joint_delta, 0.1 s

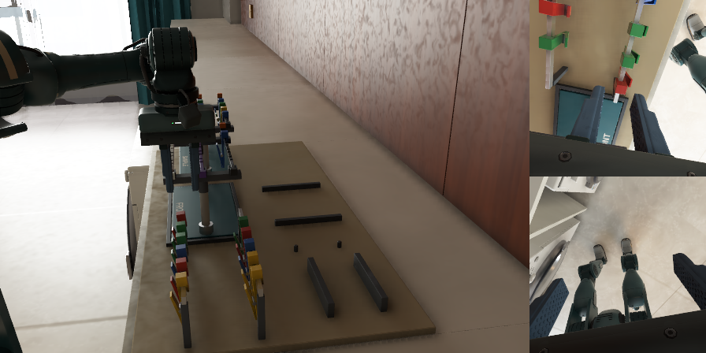R joints 112 39 -89 109 -69 98 -108, 395 -133 258, 0 0 -100, 0 -100 0, 110. L joints 63 83 -50 126 -85 103 -3, 329 353 167, -1 1 -100, -72 -70 0, 29. Torso joints 490. Base. Camera 878 -189 481, -54 75 -37, 82 58 -2

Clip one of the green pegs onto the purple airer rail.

R499500500501500499501500 L516464439504464472534500 B500500500
